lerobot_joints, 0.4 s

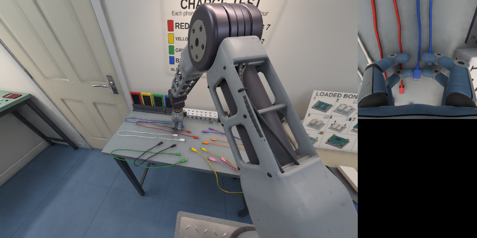R joints -29 48 94 -5 33 35, 827 290 850, 11 1 -99, 99 -3 11, 20, tips 18 -21 131, 18 15 128, -18 16 131, -18 -17 131. Torso joints 438. Base. Head 9 42. Camera 281 202 1415, 73 11 -67, 15 -99 0
{"j1.pos": -28.6, "j2.pos": 48.1, "j3.pos": 94.0, "j4.pos": -5.0, "j5.pos": 32.5, "j6.pos": 34.6, "grip.pos": 16, "thumb_x.pos": 18.4, "thumb_y.pos": -20.8, "thumb_z.pos": 130.7, "index_x.pos": 18.4, "index_y.pos": 15.3, "index_z.pos": 128.2, "middle_x.pos": -18.4, "middle_y.pos": 16.1, "middle_z.pos": 130.7, "ring_x.pos": -18.4, "ring_y.pos": -16.5, "ring_z.pos": 130.7, "t1.pos": 437.8, "forward.pos": 0.0, "left.pos": 0.0, "turn_left.pos": 0.0, "pan.pos": 8.7, "tilt.pos": 42.4}

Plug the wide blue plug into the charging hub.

{"j1.pos": -28.6, "j2.pos": 48.8, "j3.pos": 93.6, "j4.pos": -5.4, "j5.pos": 32.7, "j6.pos": 35.0, "grip.pos": 7, "thumb_x.pos": 18.4, "thumb_y.pos": -13.3, "thumb_z.pos": 130.8, "index_x.pos": 18.4, "index_y.pos": 10.3, "index_z.pos": 130.5, "middle_x.pos": -18.4, "middle_y.pos": 14.0, "middle_z.pos": 130.8, "ring_x.pos": -18.4, "ring_y.pos": -14.6, "ring_z.pos": 130.8, "t1.pos": 437.6, "forward.pos": 0.0, "left.pos": 0.0, "turn_left.pos": 0.0, "pan.pos": 8.6, "tilt.pos": 42.4}
